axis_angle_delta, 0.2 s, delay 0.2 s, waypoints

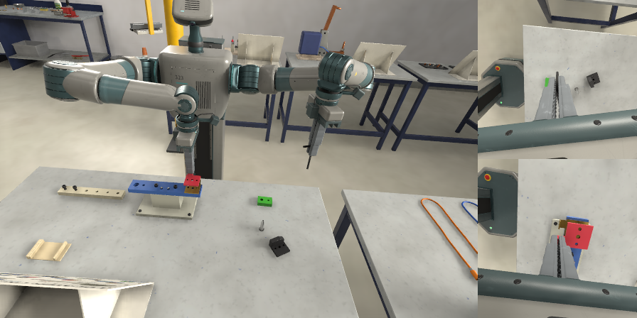R 484 53 152, 0 0 -100, 100 1 0, 2. L 498 451 278, 0 0 -100, 97 24 0, 5. Base. Camera 1182 224 724, -81 0 -59, -5 100 6

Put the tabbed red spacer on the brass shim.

right position: 0.0 -0.1 -2.0; rotation: 0.08 -0.21 0.98 0.3; gripper: 0.0
left position: 0.0 0.0 0.0; rotation: -0.15 0.11 -0.98 0.5; gripper: 0.1
base: 0.0 0.0 0.0
